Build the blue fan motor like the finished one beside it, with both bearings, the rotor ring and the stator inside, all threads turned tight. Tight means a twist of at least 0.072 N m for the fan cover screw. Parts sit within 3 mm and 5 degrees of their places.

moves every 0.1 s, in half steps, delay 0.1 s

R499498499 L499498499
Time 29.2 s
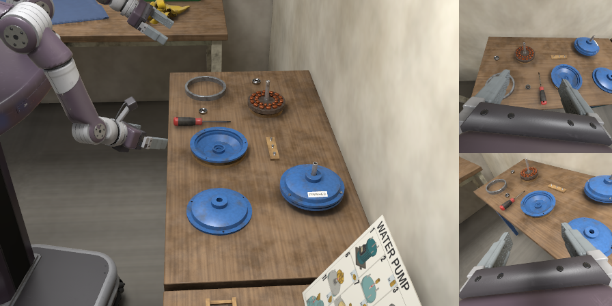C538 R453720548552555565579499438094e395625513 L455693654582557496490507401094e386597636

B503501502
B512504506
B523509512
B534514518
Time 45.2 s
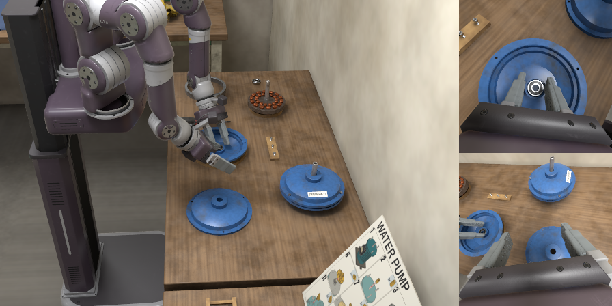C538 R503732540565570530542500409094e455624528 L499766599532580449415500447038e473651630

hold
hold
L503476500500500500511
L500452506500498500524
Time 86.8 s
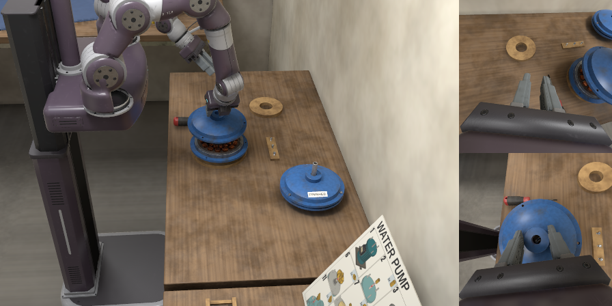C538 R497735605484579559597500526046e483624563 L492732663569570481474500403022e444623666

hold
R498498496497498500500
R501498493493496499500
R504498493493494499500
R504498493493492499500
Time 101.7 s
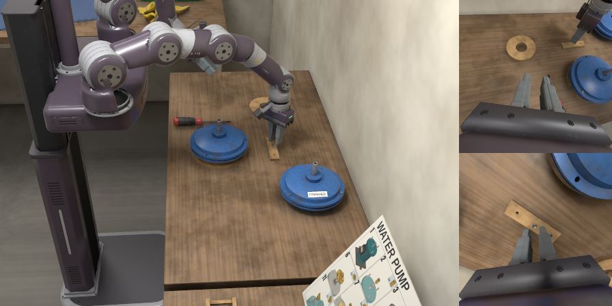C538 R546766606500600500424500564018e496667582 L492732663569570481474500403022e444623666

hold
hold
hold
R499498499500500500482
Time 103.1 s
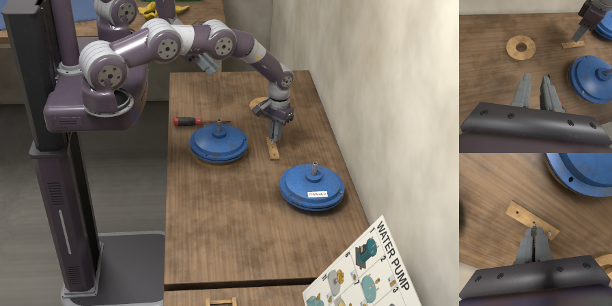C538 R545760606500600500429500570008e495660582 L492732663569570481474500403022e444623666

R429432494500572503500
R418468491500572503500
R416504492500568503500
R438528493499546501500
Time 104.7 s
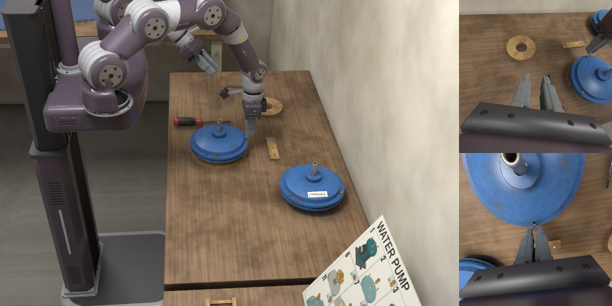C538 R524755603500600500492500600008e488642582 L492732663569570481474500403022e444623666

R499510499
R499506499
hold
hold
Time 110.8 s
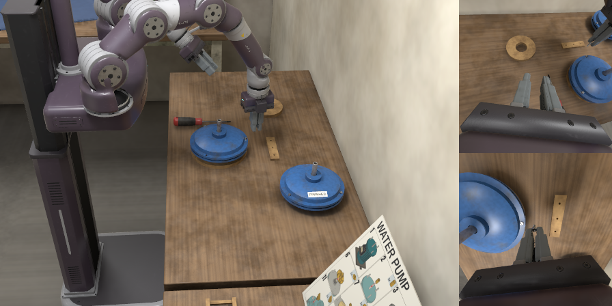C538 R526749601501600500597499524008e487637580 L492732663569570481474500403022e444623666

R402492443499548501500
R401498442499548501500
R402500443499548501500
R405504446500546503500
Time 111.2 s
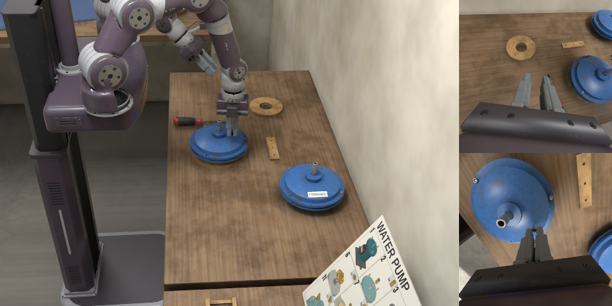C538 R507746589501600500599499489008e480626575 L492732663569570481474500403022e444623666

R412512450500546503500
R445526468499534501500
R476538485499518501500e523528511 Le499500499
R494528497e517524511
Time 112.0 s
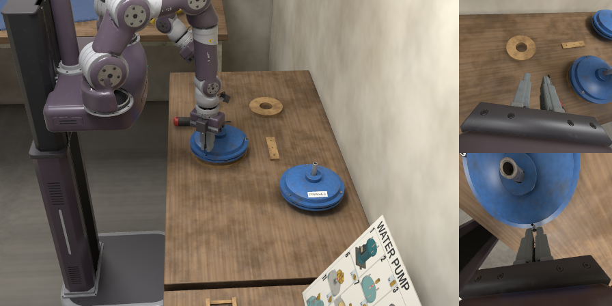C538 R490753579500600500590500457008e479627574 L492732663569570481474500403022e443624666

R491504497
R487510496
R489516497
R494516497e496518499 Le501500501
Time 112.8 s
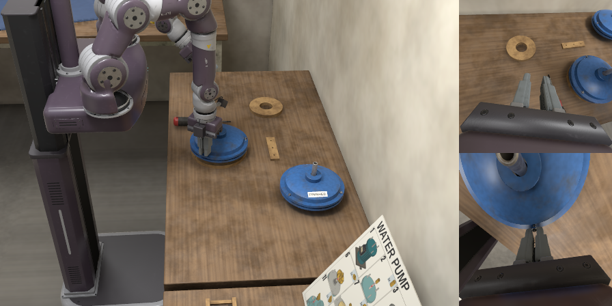C538 R488757579500600500590500457008e479631574 L492732663569570482474500403022e444623666

hold
R499504499
R499510499
R499514499e512512508
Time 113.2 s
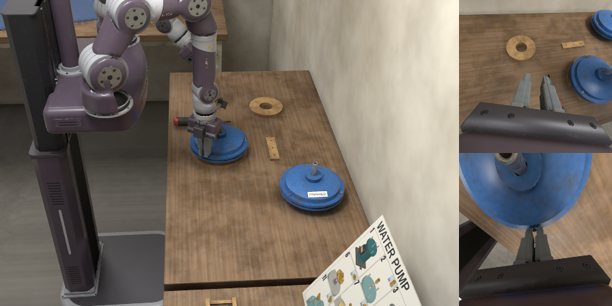C538 R488759579500600500590500457008e479632574 L492732663569570482474500403022e444623666

R499512499e514512511
R499508499e510506507
Re506502503
hold
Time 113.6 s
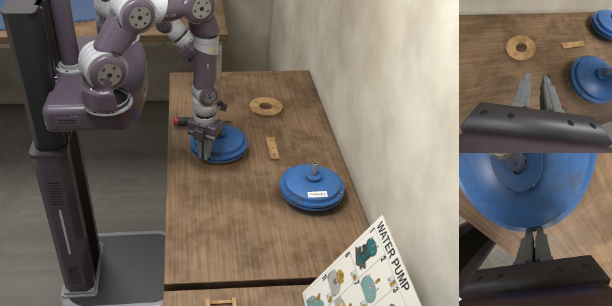C538 R488761579500600500590500457008e482634575 L492732663569570481474500403022e444623666

hold
R497498500500518500500
R496496502500530500500
R497494500500522500500
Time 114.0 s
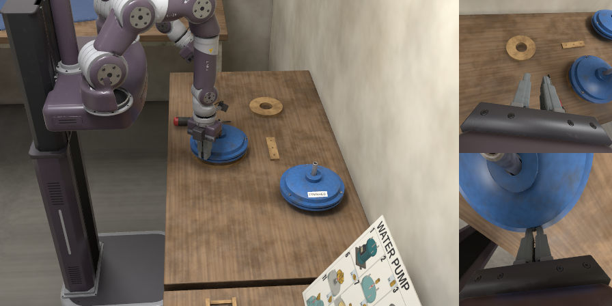C538 R488761579500600500586500450008e482634576 L492732663569570481474500403022e444623666

R497494500501508499500
R499494499501502499500
hold
hold
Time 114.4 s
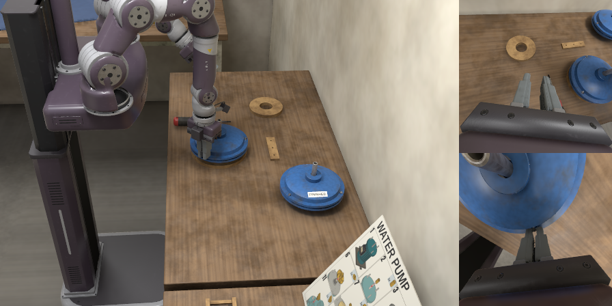C538 R488761579500600500583500444008e481634576 L492732663569570481474500403022e444623666

R499496499500500500510
R499498499500500500509
R499498499
hold
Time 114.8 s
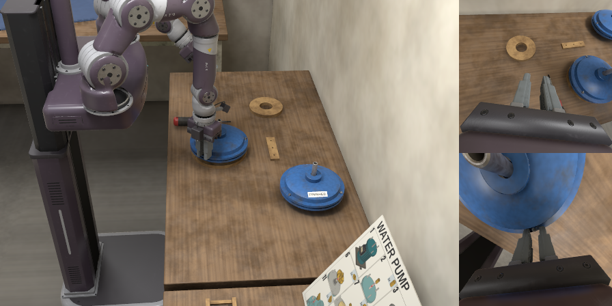C538 R488760579500600500583500444017e481634575 L492732663569570481474500403022e444623666

hold
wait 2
R499476499 L496504493513512501524
R501456501501498499539 L494510489526524502500
R503458506504490498500e487472493 L493510487527526503500e505498486
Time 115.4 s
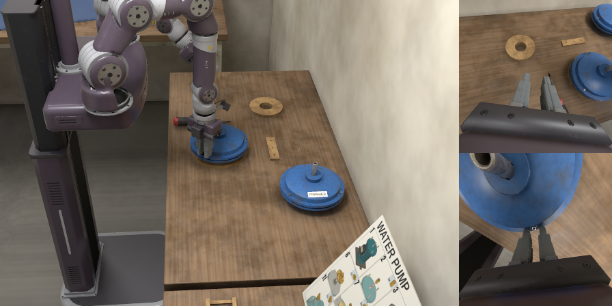C538 R488759579500600500583500444017e481632575 L492733662568571482471503404024e444623666

R503470508508482497500e491484497 L493508487523522502500e508496491
R505476510511476497500 L495506490520520502500e511496494
R507472513513472495500e481488482 L495508490520520502500e510498493
R507470513514470494500e493486490 L493508490521522504500e507498490
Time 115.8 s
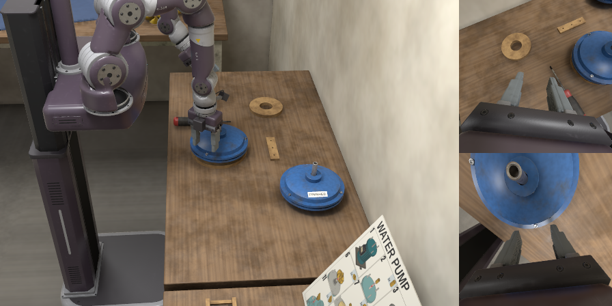C538 R489752581501600504588501453056e477626573 L491735660564575483455518413046e446623664

R512456519518456490500 L491512486531534505500e511498486
R519440526524438484500 L490520482541548506500e518500481
R521430531525432479500e474478475 L488522478544556509500e516500477
R521428533523430475500e490474482 L487520476544560509500e508502469
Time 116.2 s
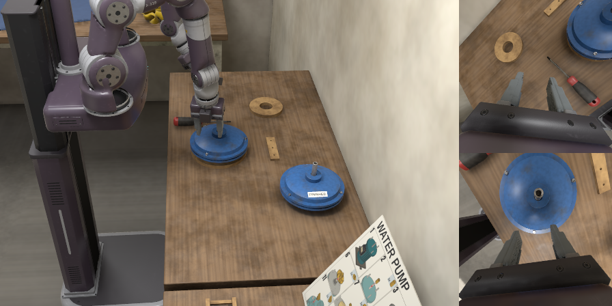C538 R493741586506598520599496490056e471619567 L490739657555582486430536438046e448623661

R524428533525432471500 L488520478541560509500e508502471
R522428532523434467500e477482478 L488522478538562509500e509504473
R519426532520434464500 L487522476537564510500e508506471
R521426531520436461500e481484488 L488520478536564512500e511506474
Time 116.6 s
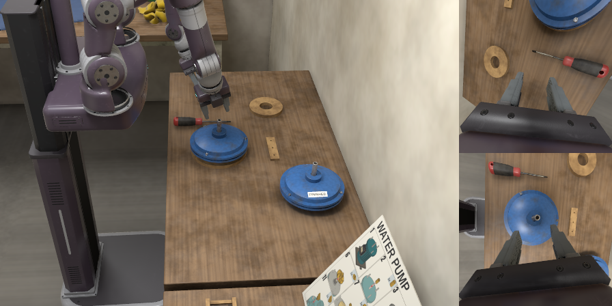C538 R497726593512591541590472535056e466611561 L487744652543590489410541487046e451624655

R519426532520438458500e491486486 L487520479531566513500e512508476
R522426532519442454500e494484489 L488520478529566513500e508510477
R522426532517444450500 L485522478526568513500
R521424531517446447500 L485520478524570515500
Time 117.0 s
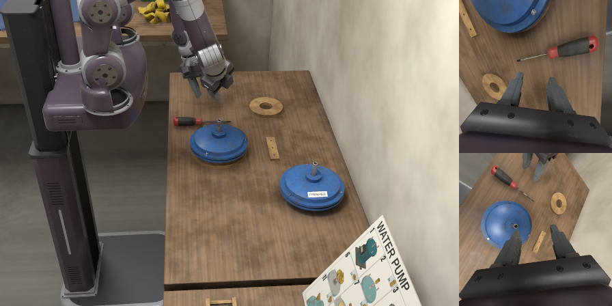C538 R502710600517579559553442562056e461604557 L485749648529596493413529540046e452626649

R519424532517448444500 L485520478522570515500
R521426531515450443500 L488520478519568515500
R519430529514456444500 L488520481516568515500
R518434528513462446500 L488518483515570517500
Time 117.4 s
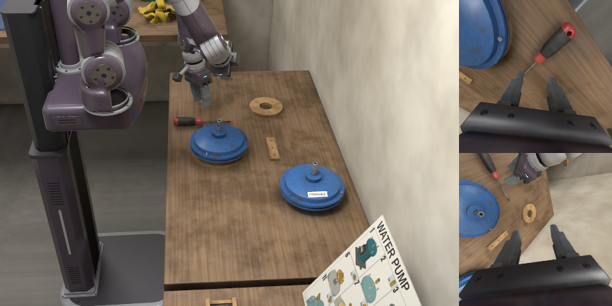C538 R507694607521563575501424564056e455603554 L482753643514599496443511581046e457628645

R516442524510470452500 L488514486512568517500
R512454517507478463500e482510496 L491514489508560515500
R506474508504488479500 L491526489505536510500
R500490503503496491500 L493534487502512504500
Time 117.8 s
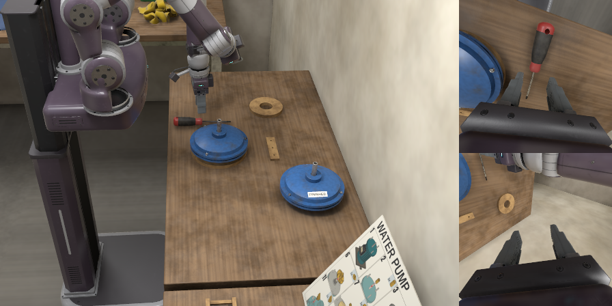C538 R510684611523551583464425556056e451603553 L481757640501600500486501599046e469630641

R497496500 L495522490
hold
hold
hold
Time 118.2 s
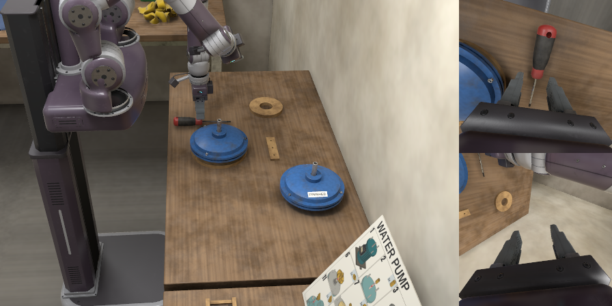C538 R510683611523550584463425555056e450604552 L480761639500600500488500599046e471635639

hold
hold
hold
R496498502
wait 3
L494524503500502500500
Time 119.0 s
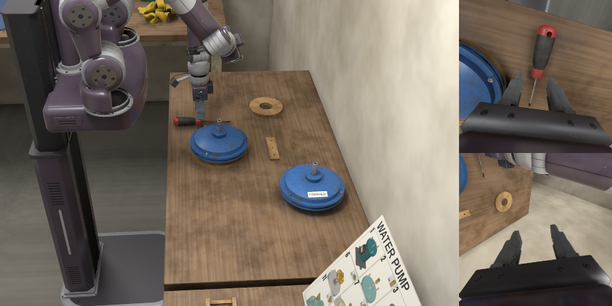C538 R510683612523550584463425555056e450604552 L480761639500600500487500599046e471635639

L492546506
L493552504
L496542502
L497524500
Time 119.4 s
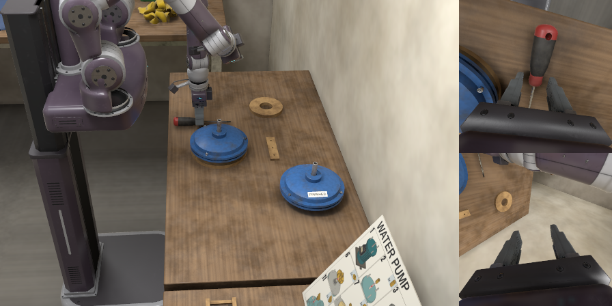C538 R510683612523550584463425555056e450604552 L479769640500600500488500599046e470643640

hold
hold
L499500501500500500460
L499500501500500500460
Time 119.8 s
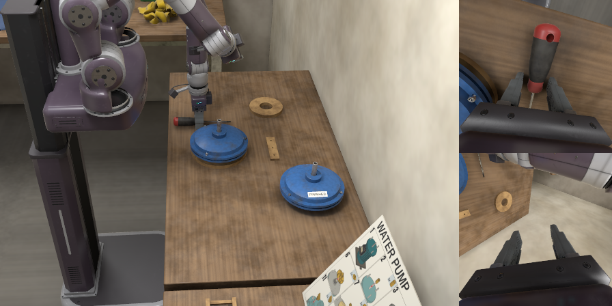C538 R510683612523550584463425555056e450604552 L479772640500600500488500599046e470646640

L499500499499500499473
hold
hold
hold
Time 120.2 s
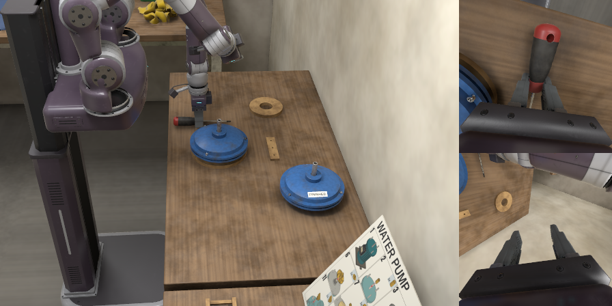C538 R510683612523550584463425555056e450604552 L479772640500600500488500599026e469646640

R505514521e520506511 L499486499
R511528544e536514523 L499474499
R513534551e538520530 L500468500e499482499
R510530545 L504470501500498500500
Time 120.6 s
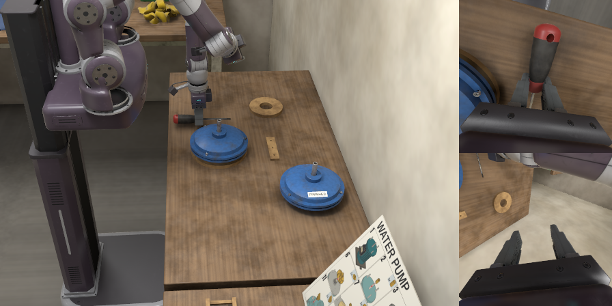C538 R512687618523550584463425555056e454605555 L479769640501600500488500599026e469643640

R505516527 L528468499494486495500
R500504508 L555464494488470489500
R497498500500500500500 L579450495483458484500
L593438497478448479500
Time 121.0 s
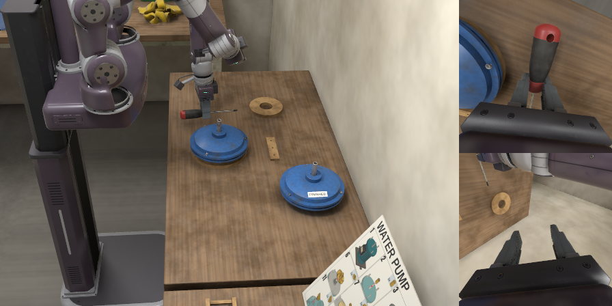C538 R513690623523550584463425555056e458608558 L487762639507600495474507596026e471637642

L596426500473446480500
L593420503470446482500
L585412506466446487500
L574406506461446488500
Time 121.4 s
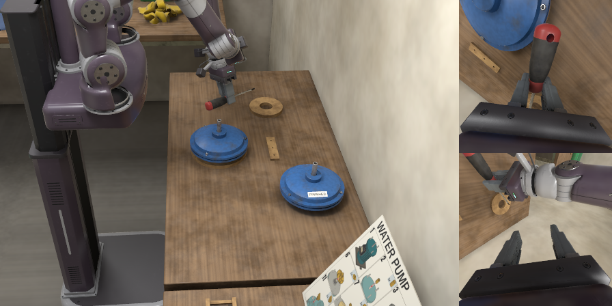C538 R513690623523550584463425555056e458608558 L508746640525595482441529575026e473626647

L561398505457448493500
L551390507455450498500
L531388505452454507500
L514386505450456516500
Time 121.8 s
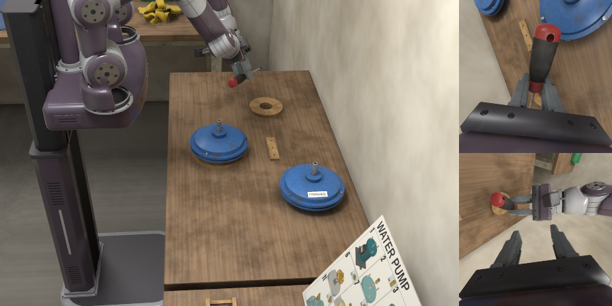C538 R513690623523550584463425555056e458608558 L521725642539586466421550536026e472613654

L496398504454462520500
L484422502465472519500
L486456500479486513500
L493484499
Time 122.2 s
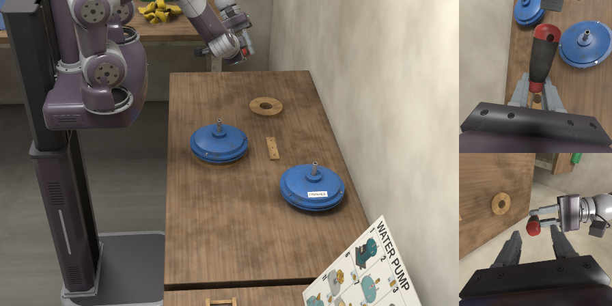C538 R513690623523550584463425555056e458608558 L520705643539578452410545499026e463602658

hold
hold
hold
hold
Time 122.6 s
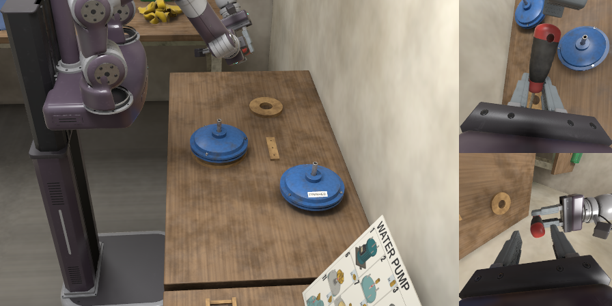C538 R513690623523550584463425555056e458608558 L520705643538578450410543498026e463601658

hold
R497496497 L496498499
hold
L497498497
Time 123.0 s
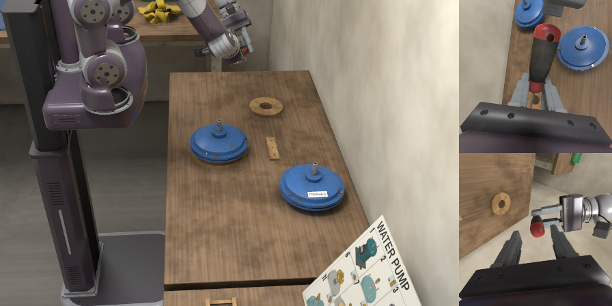C538 R513690622523550584463425555056e458608558 L520705643538578450410543499026e462601658

hold
hold
R502506516
R507514534501500499500
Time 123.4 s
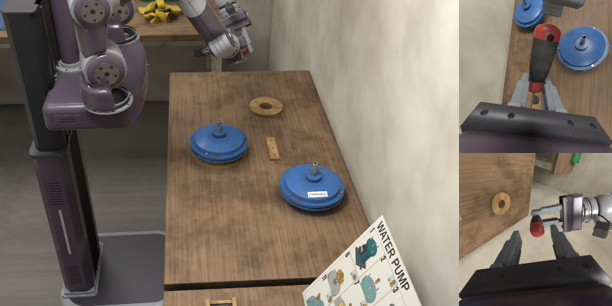C538 R513690622523550584463425555056e458608558 L520705643538578450410543499026e462601658

R510520542
R511524544
R510524542
R508522538
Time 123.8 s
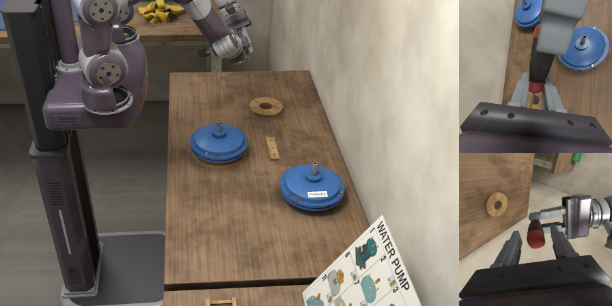C538 R515695632523549584463425554056e462612563 L520705643538578451410543499026e462601658

R508520532501502499500
R506516528
R503508517
hold
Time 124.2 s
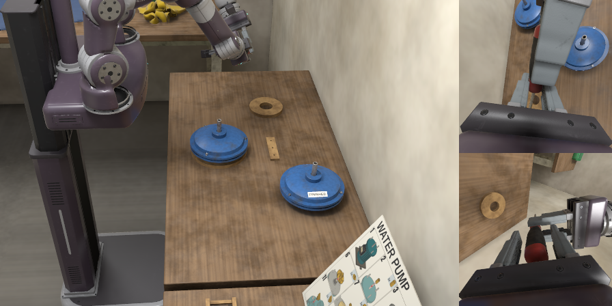C538 R517699639523549584463425554056e465617568 L520705643538578451410543499026e462601658

R497498497500500500500
R497498497500500500460
R497498497500500500460
R499498499500500500460
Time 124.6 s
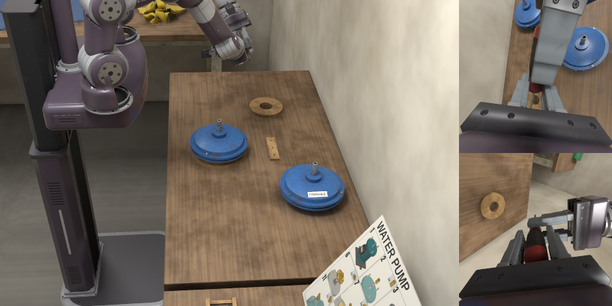C538 R517699640523549584463425554031e465618569 L520705643538578451410543499027e462601658

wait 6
R500500497
hold
hold
hold
L496496499500500500522
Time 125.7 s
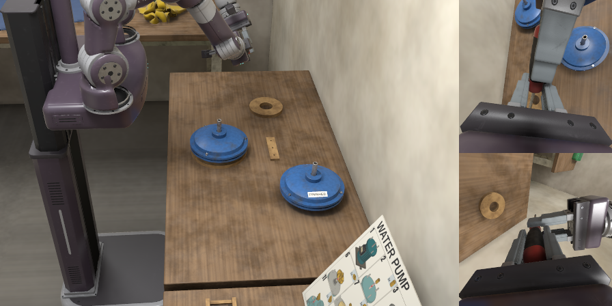C538 R517699639523549584463425554031e465618569 L520705643538578451410543498026e462601658

hold
hold
hold
L493490504
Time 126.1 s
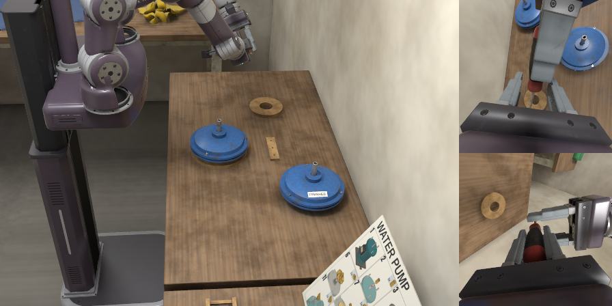C538 R517699639523549584463425554031e465618569 L520705643538578451410543498048e462601658

L486474515
L479462522
L478460523
L484470517
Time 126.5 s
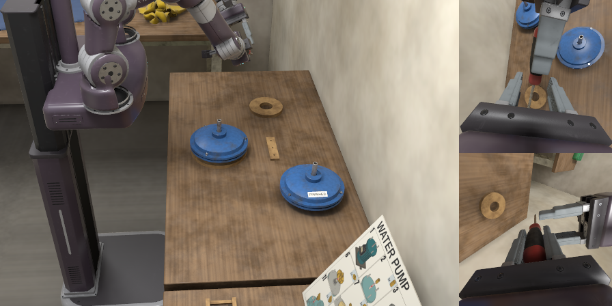C538 R517699639523549584463425554031e465618569 L517699646539578451410544498048e458598659

hold
hold
L500498497
hold
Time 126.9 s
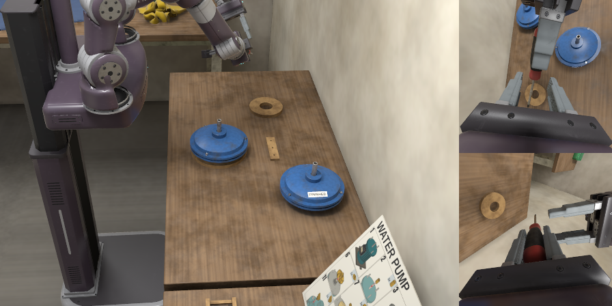C538 R517699639523549584463425554031e465618569 L516697648538578451410543498048e455597659

R493500496494492489500 L493506502499492501500
R486504489481480474500 L483522509495476506500
R478510485466466454500 L473538513490458510500
R473516480456450439500 L465552519485444513500
